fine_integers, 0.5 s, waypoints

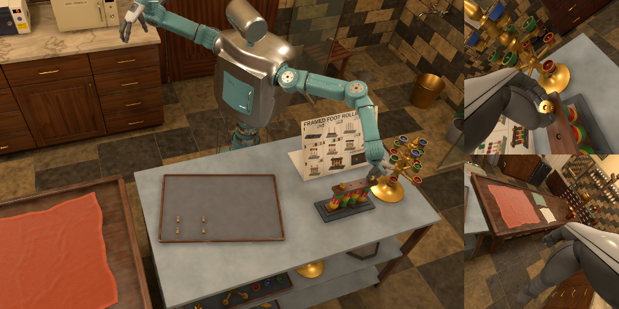R 445 -363 1315, 0 0 -100, 100 0 0, 96, tips 15 -12 123, 21 106 124, 4 106 125. L 139 765 995, 14 -3 -99, 96 -26 14, 24, tips 15 -25 124, 24 -64 126, 7 -64 126. Base. Camera 1384 905 2281, -54 -39 -75, -64 76 7
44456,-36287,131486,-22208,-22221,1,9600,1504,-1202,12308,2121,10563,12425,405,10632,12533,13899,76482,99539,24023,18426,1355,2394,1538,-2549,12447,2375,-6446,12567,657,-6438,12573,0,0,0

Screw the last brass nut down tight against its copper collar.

44470,-36299,131476,-22207,-22220,1,9600,1500,-1198,12309,2123,10560,12426,403,10630,12534,13981,76555,99485,29810,4053,382,709,1508,-3746,12213,2271,-5847,12342,652,-5931,12321,3,-1,0
